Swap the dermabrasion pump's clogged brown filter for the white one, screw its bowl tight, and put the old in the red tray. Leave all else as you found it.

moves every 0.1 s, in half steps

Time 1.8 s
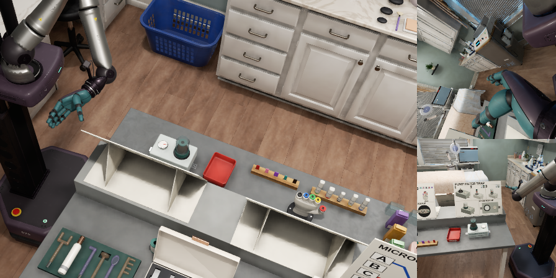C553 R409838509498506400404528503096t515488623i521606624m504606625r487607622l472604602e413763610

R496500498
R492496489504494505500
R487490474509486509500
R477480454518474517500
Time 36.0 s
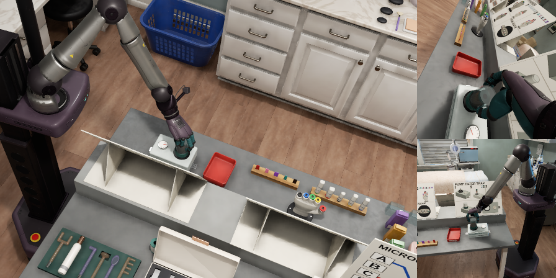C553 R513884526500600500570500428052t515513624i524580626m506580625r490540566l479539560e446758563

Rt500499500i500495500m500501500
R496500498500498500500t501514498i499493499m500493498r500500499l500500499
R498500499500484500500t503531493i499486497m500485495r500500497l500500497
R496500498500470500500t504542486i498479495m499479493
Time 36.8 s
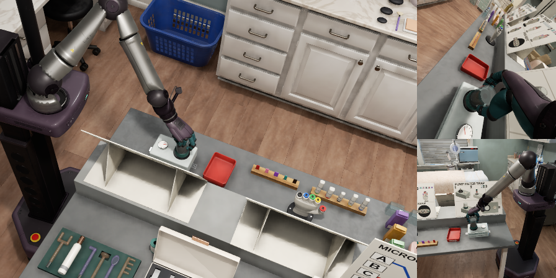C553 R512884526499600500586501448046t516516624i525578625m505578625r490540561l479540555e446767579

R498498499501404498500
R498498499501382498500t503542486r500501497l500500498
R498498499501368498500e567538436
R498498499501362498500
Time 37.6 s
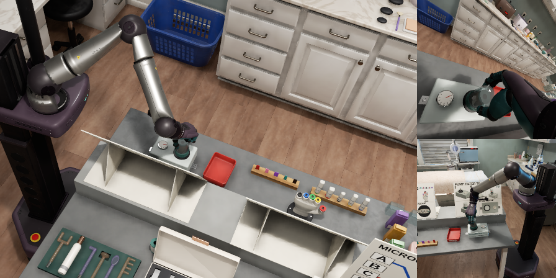C553 R513884526500600499569501572046t515516624i525577625m506577625r490541557l478542551e463781565

R498498499502360501500e542558448
R498498499502360501500
R498498499502360501500
R498498499502360501500
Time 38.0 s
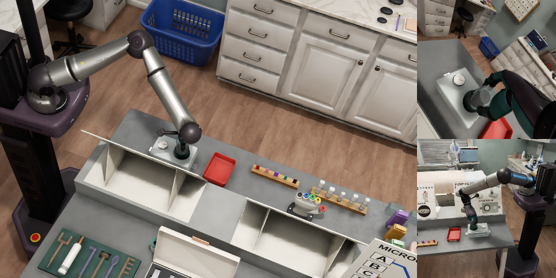C553 R512884526500600499487501599046t515516624i525577625m506577625r490543556l478542551e469790558

R498498499500360500500
R498498499500360500500
R498498499500360500500
R499498497499362502500
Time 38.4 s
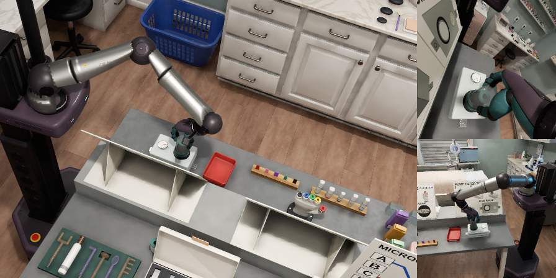C553 R512884526501600500420501560046t515516624i525577625m506577625r490543556l478542551e471798560

R499500497499362502500
R498500499499360502500e472526589
R498500499500360500500
R500500500500360500500e443506613
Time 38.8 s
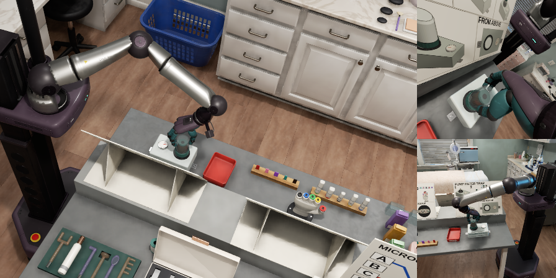C553 R512884526500600500401500485046t515516624i525577625m506577625r490543556l478542551e467801573

R500500500498360499500e430506621
R500500500498360499500e416510625
R498500499498360499500e406512622
R500500500498360499500e407500604
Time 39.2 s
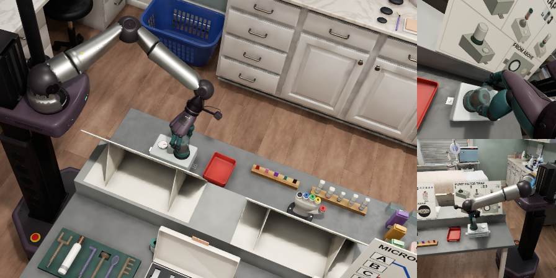C553 R512883526500600501441501419046t515516624i525577625m506577625r490543556l478542551e455802592

R500500500498358499500
R498500499496362498500
R497500501497376496500e448422517
R497498501497394496500e465414493
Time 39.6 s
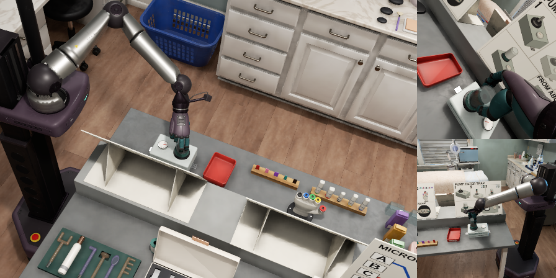C553 R512883526499600501515501401046t515516624i525577625m506577625r490543556l478542551e442794601

R497496501499418497500
R498496499499436497500
R498492499499452497500
R498490499499464497500
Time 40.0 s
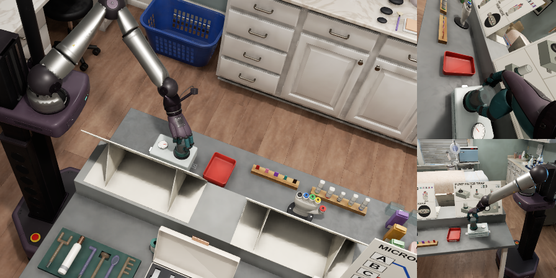C553 R513883526499600500554500416046t515516624i525577625m506577625r490543556l478542551e441780595

R498492499501478498500
Rt505543485i496478495
hold
hold
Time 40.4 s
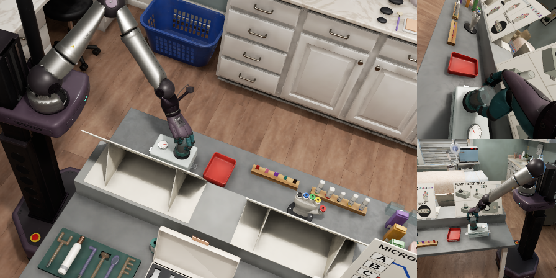C553 R513882526500600500562500422046t515516624i525577625m506577625r490543556l478542551e442774590

R498494499500502500500
R496472498500512500500
R496446498500524500500
R496410500500538500500
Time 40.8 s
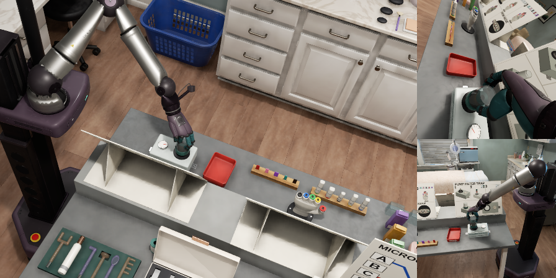C553 R513880526500600500560500420046t516516624i525577625m506577625r490543556l478542551e440775593

R489390508500544500500
R464402533500526500500
R434434562500500500500
R409470587500474500500
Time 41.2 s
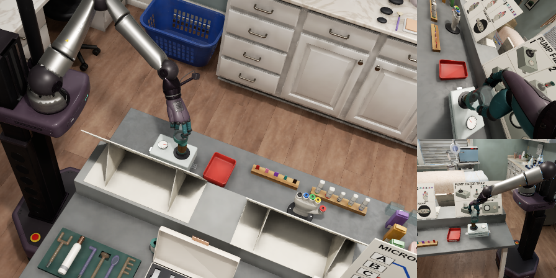C553 R508864530500600500544500410046t516516624i525577625m506577625r490543556l478542551e428775601

R399492598500458500500
R395502602500452500500
R395506602500448500500
R395514600500448500500
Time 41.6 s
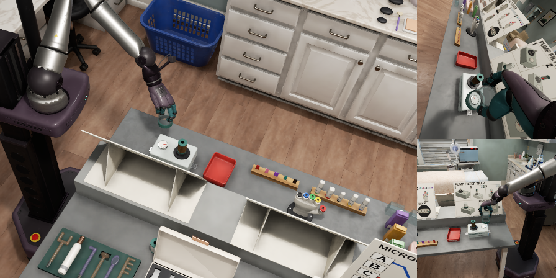C553 R492863547500600500565500424046t516516624i525577625m506577625r490543556l478542551e406765603

R402530597500446500500
R419564579499450502500
R442596557499452502500
R468624530499460502500
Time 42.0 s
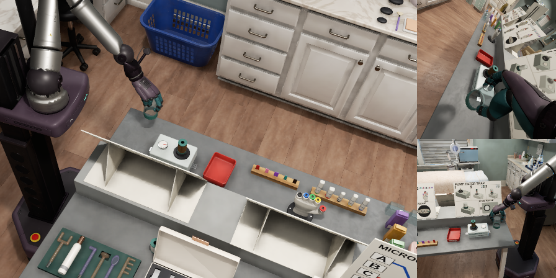C553 R478872561500600499584499446046t516516624i525577625m506577625r490543556l478542551e396759600

R486634513502466501500
R495628502503474499500
R497614501503482499500
R497588501503490499500
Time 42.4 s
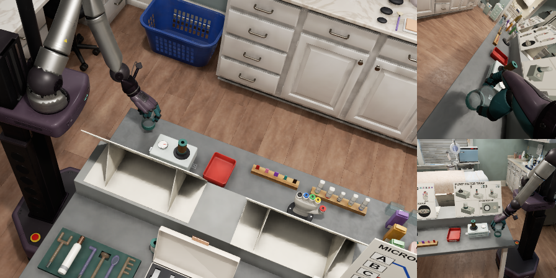C553 R476893563500600499592499461046t516516624i525577625m506577625r490543556l478542551e419763597

R497562501
R498534499
hold
R497504496
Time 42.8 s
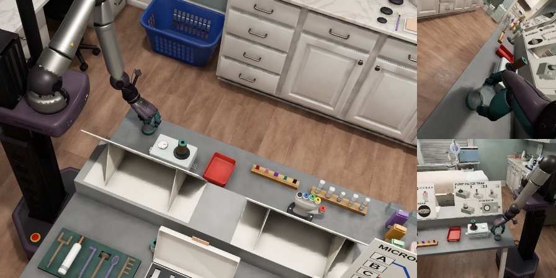C553 R476901564500600500593500463046t516516624i525577625m506577625r490543556l478542551e427769598

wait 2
Rt501523495i498488498m500489497
R497502496500502500500t500499500i500499500m500499500
Rt500498500i500502500m500502500
R496496498500500500500t500497500i500504500m500504500
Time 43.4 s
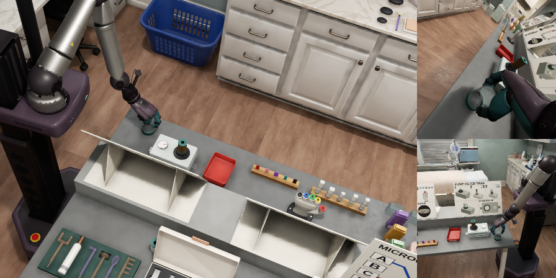C553 R476901563500600500593500462050t516513624i525579625m506579625r490543556l478542551e427769598

R496476498t500491500i499509500m500509500r500499502l500499501
R498448495501500498500t499493500i499509500m500509500r500497503l501498505
R505426482507512490500t499497500i499503500m500502500r500499505l500499504
R514416466515524481500t499502500i500498500r500499503l501498504
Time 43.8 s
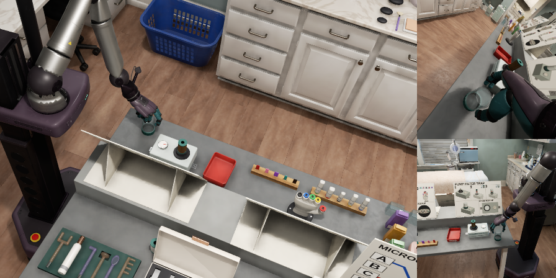C553 R476895563502600501592499462066t515506624i524587625m506587625r490541559l478540554e423763595

R527426442522540471500i500497500r500500502l500499504
R539442419527552462500t500502500r500500502l501499504
R550454400530558457500r500500502l500501503
R553460390529560454500r500500502l500500502
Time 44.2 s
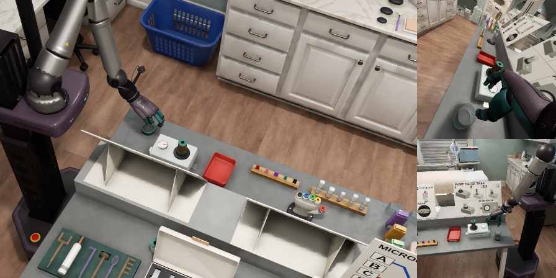C553 R482885554518598510581491442061t515509624i524585625m506585625r490541562l479539558e426757586

R557462387530560453500r500500502
R555466391532560454500r500500502
R555472403532560454500r500500502
R551480419534560455500
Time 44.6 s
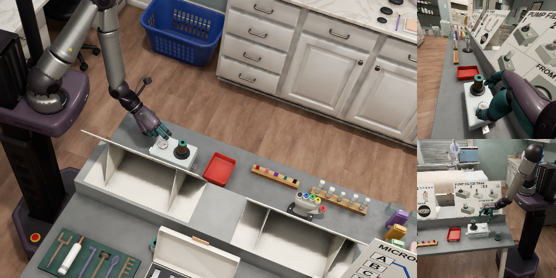C553 R494878535551585516549486414060t515509624i524585625m506585625r490541565l478539560e437758576

R549492440534560455500
R547504460533556456500
R549526477526546464500
R551546489521532475500
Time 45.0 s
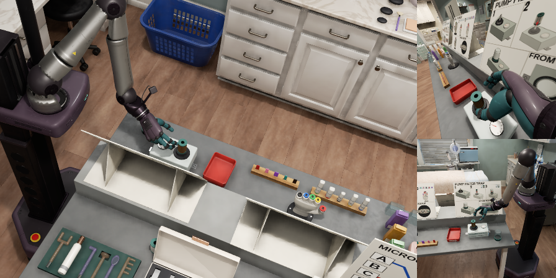C553 R502877527572569511520494402060t515509624i524585625m506585625r490541566l478539560e446764575

R548554496512518486500
R538552500
R525534500
R511518501
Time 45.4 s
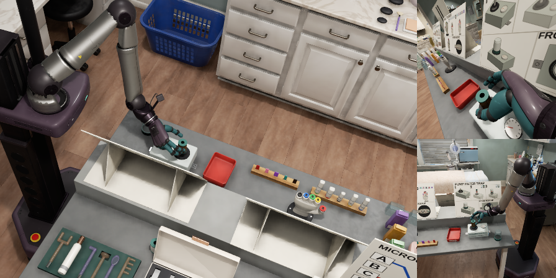C553 R511886526578562507509500400060t515509624i524585625m506585625r490541566l478539560e453774576

hold
R498500499
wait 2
R498500499t500505500i500495500m500495500
R498502499
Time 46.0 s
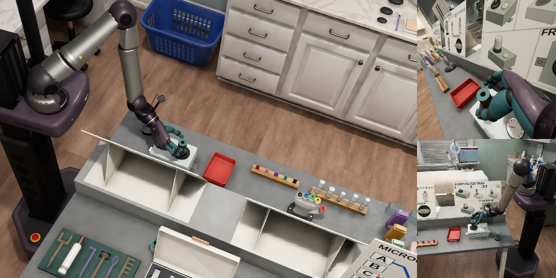C553 R511887526578562507509500400058t515510624i524583625m506584625r490541566l478539560e453775577

R496504498501502498500t500505500i500495500m500495500
Rt500504500i500495500m500495500
R496502498t500504500i500495500m500495500
R498500499500500500500t500504500i500495500m500495500
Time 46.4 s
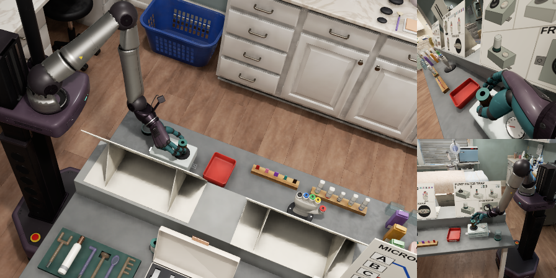C553 R511887526579561507508500400047t515515624i524577626m506577625r490541566l478539560e454775577

Rt500504500i500494500m500495500
Rt500504500i500495500m500495500
Rt500504500i500494500m500495500
R496494498t500504500i500494500m500495500
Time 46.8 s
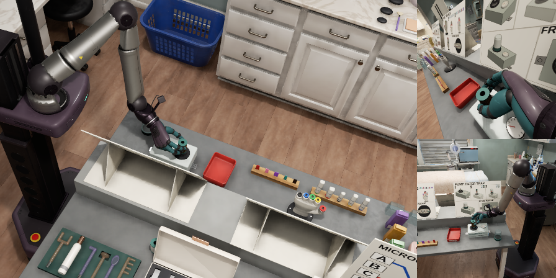C553 R511887526578562507508500400035t515520625i524570626m506571625r490541566l478539560e454776577

R496476498t500505500i500494500m500498500
R498450499t500501500i499498500
R508424498t501509498i499496498m500496498r500500499l501501499
R523416492499502502500t502517496i499492497m500492497r500500497l501500497
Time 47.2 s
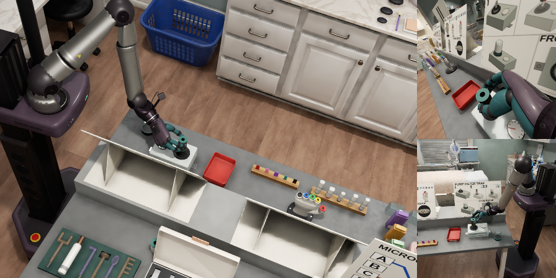C553 R512883526579562507508500400032t515521625i524567626m506569626r490541566l478539560e450770576

R558448481499508506500t502522494i499489497m500490496l501500497
R591492474499514511500r500500497l501500497
R616534472500516512500t502521494i498489497m500489496r500500497l501501497
R621554470500514512500
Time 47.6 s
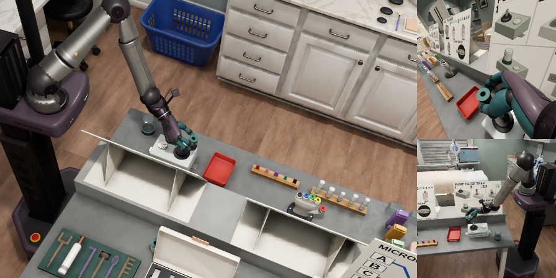C553 R524877522576565501502500400028t515524624i524567625m506568625r490541561l479539556e449769576

R620564467501510507500r500500497l500500498
R616566467501508507500m499489497l500500498
R608570470500506504500r500501497l500500498
R594574474
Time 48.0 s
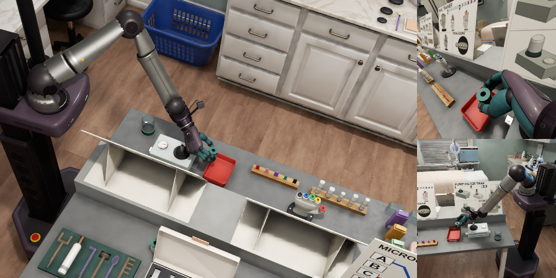C553 R544888517573569498497500400028t515524624i524567625m506568625r490541558l479540553e460784574

R563580480l500501499
R534580489500502500500r499501499l500501499
R510568494
R499550497
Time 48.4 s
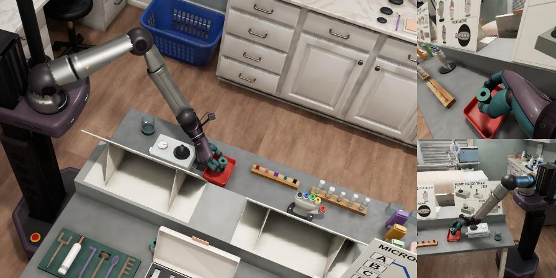C553 R553901515572569497495500400028t516524624i524567625m506568625r490542557l478541552e467797569

R497528496500500500500r500501499l500501499
hold
R496502498
hold
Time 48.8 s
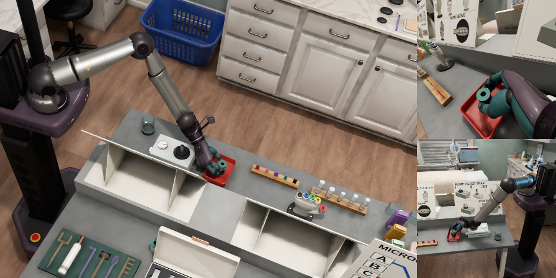C553 R553905515572569497495500400028t516524624i524567625m506568625r490543556l478542551e468801569

hold
hold
R498498499t500511498i499494499m500495498
R498498499502502501500t499500500i500499500m500499500
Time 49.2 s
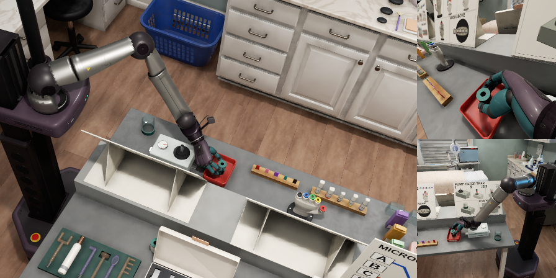C553 R553905515572569497495500400029t515523624i524567626m506568625r490543556l478542551e468801569

Rt500498500i500502500m500502500
R496494498500500500500t500496500i500504500m500504500
R494474499t501491500i500512500m500511500r500499502l500499501
R488448498t500492500r500497503l501497503
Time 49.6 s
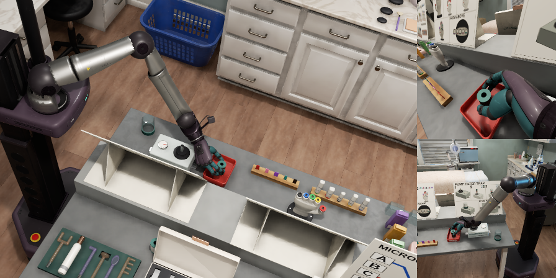C553 R552903515572570496495500400045t515516625i524576626m506576626r490542557l478541551e468800569

R481414494506502497500t500496500r500498506l501498505
R469390486515506494500r500499504
R458376473529512488500l500500502e458376477
R449374459544518483500r500500502l500500502e449370463
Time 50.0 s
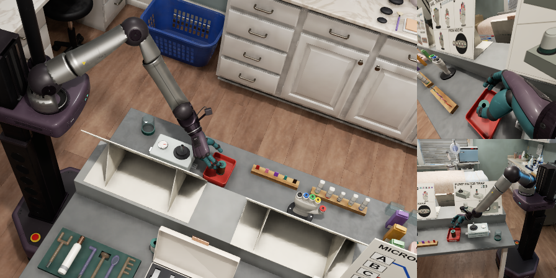C553 R549888514574568499493507400051t515514624i524580626m506580626r490540562l478539556e463785569

R444376449554524477500e445370447
R439380444559526475500r500500502
R438382442562528474500r500500502l501500502
R438382442563526475500r500500502
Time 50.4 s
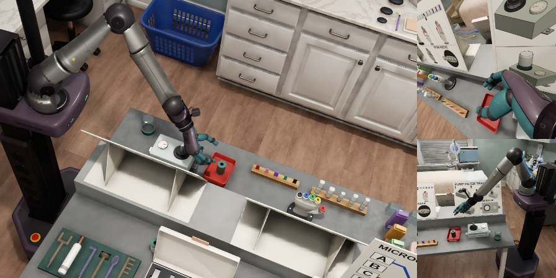C553 R539865504584554508481543412051t515514624i524580626m506580626r490540564l479539558e453763558

R440382442563526475500r500500502l500500502
R439380444562526474500l500500501
R440382447562526474500
R440382447563526473500
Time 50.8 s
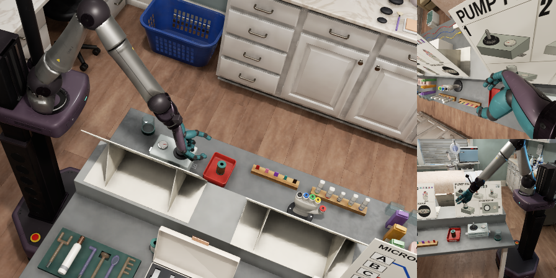C553 R530845495592537511478574436051t515514624i524580626m506580626r490540566l479539560e436745541

R441382445564526474500
R440382442563526475500
R438386442565526476500
R438388439566528479500
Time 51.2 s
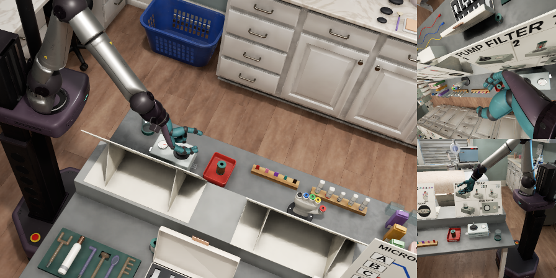C553 R521826486598520507483594471051t515514624i524580626m506580626r490540566l479539560e420737537

R435394431570530481500
R435398426570530484500
R432408420573528487500
R430418414573528492500
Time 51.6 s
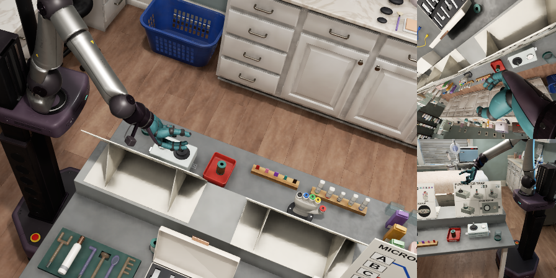C553 R510809474599511496490599514051t515514624i524580626m506580626r490540566l479539560e411734534

R428438406575526500500
R428460397574524506500
R432492390571518516500
R435520385567512523500
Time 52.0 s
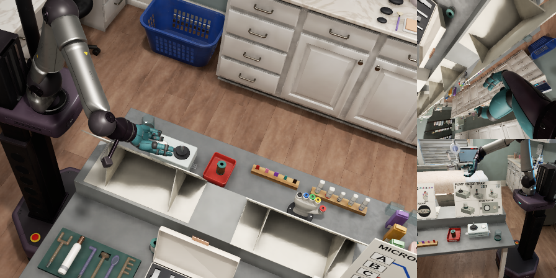C553 R500803459598517488491587549051t515514624i524580626m506580626r490540566l479539560e416736527

R443550387562506529500
R447574392557502533500
R454592400553502533500
R458604409551506532500
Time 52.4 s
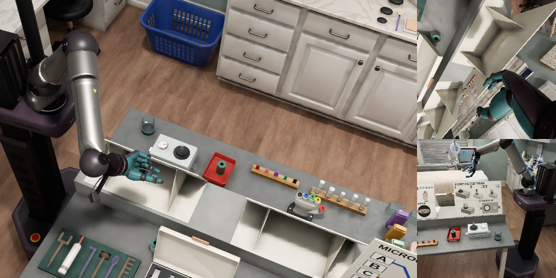C553 R490816439592540496478559578051t515514624i524580626m506580626r490540566l479539560e431748507

R464612424548516528500
R469620435547526526500
R477626454546536520500
R482632470543544517500
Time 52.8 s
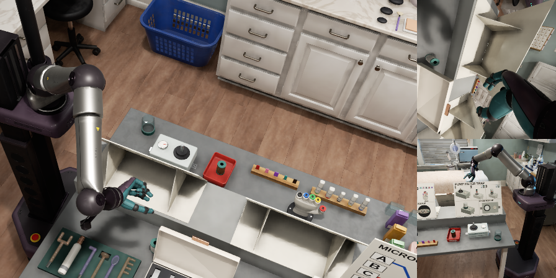C553 R485837429584554496484532593051t515514624i524580626m506580626r490540566l479539560e437764489

R491636488538554514500
R498640504534562512500
R505640516529570509500
R507640524527574508500
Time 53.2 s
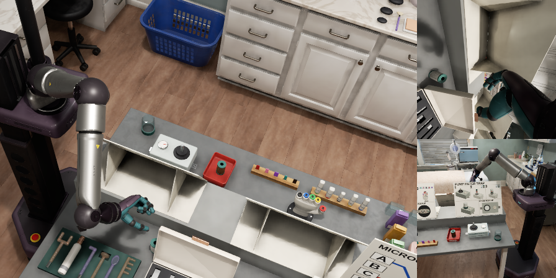C553 R485857428577561482512514598051t515514624i524580626m506580626r490540566l479539560e440772484

R508638527524574506500
R510636528524570506500
R511628522518558505500
R511620513513544505500
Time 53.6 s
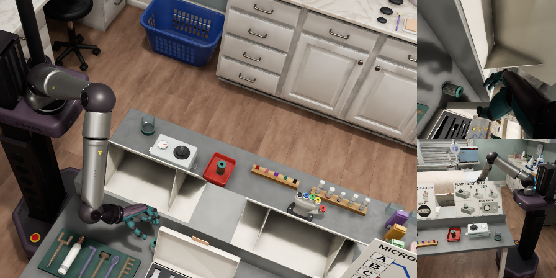C553 R487883431562568461552501585051t515514624i524580626m506580626r490540566l479539560e445777483

R511600506507526504500
R509580500504514502500
R505550498
hold
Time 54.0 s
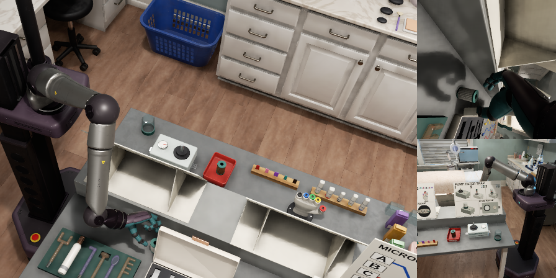C553 R488896431558570457560500580051t515514624i524580626m506580626r490540566l479539560e448786481

R499506502
hold
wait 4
R498496504
hold
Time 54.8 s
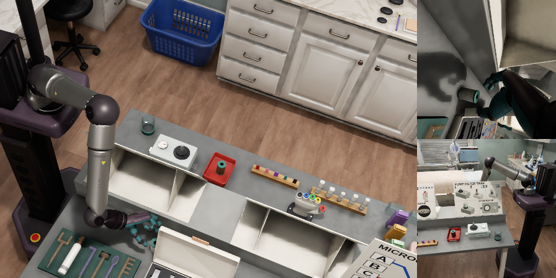C553 R488896431558569457560500580051t515514624i524580626m506580626r490540566l479539560e448786480

hold
R499498502
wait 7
R503512499
R507524495
